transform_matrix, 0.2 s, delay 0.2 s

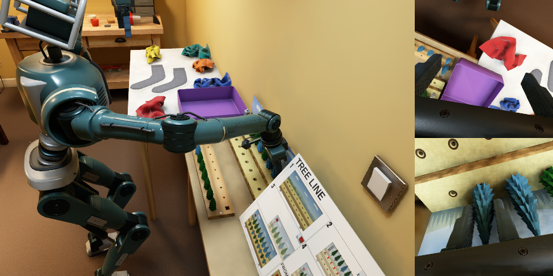R 632 -434 89, 30 -10 -95, 26 97 -2, 28. L 269 104 445, 0 0 -100, 0 100 0, 110. Base. Camera 86 -974 758, 35 71 -61, 90 -42 3
right matrix: -0.918 0.257 0.301 0.632 0.239 0.966 -0.096 -0.434 -0.315 -0.016 -0.949 0.089; gripper: 0.028
left matrix: -1.000 -0.002 0.000 0.269 -0.002 1.000 -0.003 0.104 0.000 -0.003 -1.000 0.445; gripper: 0.110
base: 0.000 0.000 0.000

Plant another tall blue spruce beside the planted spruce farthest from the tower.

right matrix: -0.920 0.257 0.294 0.632 0.238 0.966 -0.100 -0.436 -0.310 -0.022 -0.950 0.087; gripper: 0.043
left matrix: -1.000 -0.002 0.000 0.269 -0.002 1.000 -0.002 0.103 0.000 -0.002 -1.000 0.446
